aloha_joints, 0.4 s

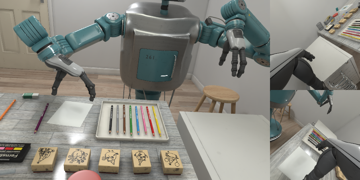R joints 79 48 -27 74 94 -104 -63, 596 -344 67, 1 1 -100, 13 99 1, 96, tips 15 -16 121, 21 110 122, 4 111 123. L joints 96 45 -43 132 67 -115 67, 510 200 166, 0 0 -100, -100 0 0, 96, tips 15 12 123, 21 -106 124, 4 -106 125. Torso joints 91. Camera 1203 -201 380, -90 9 -42, 5 99 9
[1.683, 0.787, -0.747, 2.306, 1.165, -2.015, 1.169, 1.00, 0.015, 0.012, 0.123, 0.021, -0.106, 0.124, 0.004, -0.106, 0.125, 1.383, 0.835, -0.470, 1.298, 1.634, -1.811, -1.093, 1.00, 0.015, -0.016, 0.121, 0.021, 0.110, 0.122, 0.004, 0.111, 0.123, 0.091]

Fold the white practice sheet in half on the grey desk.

[1.683, 0.787, -0.747, 2.306, 1.166, -2.015, 1.168, 1.00, 0.015, 0.012, 0.123, 0.021, -0.106, 0.124, 0.004, -0.106, 0.125, 1.309, 0.830, -0.469, 1.270, 1.611, -1.752, -1.151, 1.00, 0.015, -0.018, 0.120, 0.021, 0.111, 0.122, 0.004, 0.111, 0.123, 0.091]
